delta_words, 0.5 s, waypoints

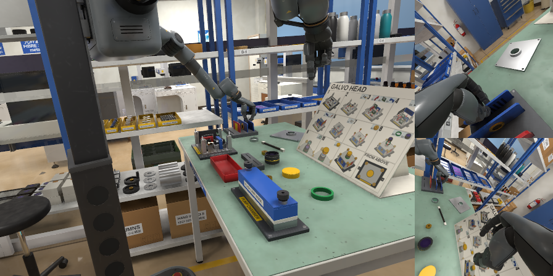R 321 56 808, -1 100 -1, 59 1 81, 23, tips 17 19 124, 26 73 125, 6 44 75, -13 40 67. L 199 311 1371, -1 100 0, -97 -1 -23, 0, tips 17 -38 123, 24 -54 124, 6 -54 124, -13 -40 65. Base. Camera 377, -2 28 96, 100 8 0

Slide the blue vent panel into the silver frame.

R left 1 near 1 tipaway 0 open 1t500500500i500500500m500500499r500500500 L right 0 tipnear 1t504471486i499517493m500512493r500500494
